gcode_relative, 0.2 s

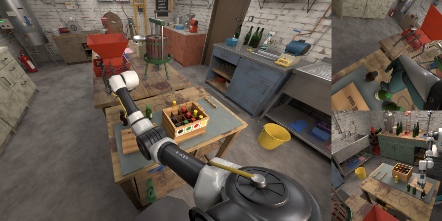R 694 -173 194, -1 2 -100, 99 17 0, 18, tips 15 24 124, 15 70 126, 7 43 74, -10 41 66, -21 39 60. Base. Head -35 40. Camera 78 -51 664, 60 -43 -67, -57 -82 2

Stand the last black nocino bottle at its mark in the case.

G91 G1 X8.0 Y13.0 Z-9.2 A-0.9 B0.1 C-2.9 S18.0
